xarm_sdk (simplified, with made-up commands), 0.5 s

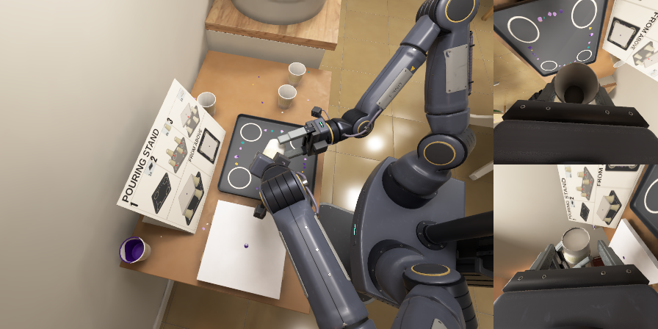R 486 -16 262, 76 64 -11, -14 -1 -99, 84. L 506 31 253, 25 -60 -76, 95 -1 31, 63. Base. Camera 471 313 838, 14 -39 -91, -93 -37 2
right.set_servo_cartesian([486.2, -16.0, 262.4, -96.3, 4.7, -50.1])
right.set_gripper_position(649)
left.set_servo_cartesian([506.1, 30.6, 252.5, 157.8, 34.4, 76.5])
left.set_gripper_position(486)
base.move(0.0, 0.0, 0.0)

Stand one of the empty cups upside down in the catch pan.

right.set_servo_cartesian([506.2, 1.7, 259.6, -96.5, 5.0, -50.3])
left.set_servo_cartesian([504.2, 27.2, 253.3, 157.9, 35.4, 76.8])
left.set_gripper_position(471)
base.move(0.1, -0.2, 0.0)
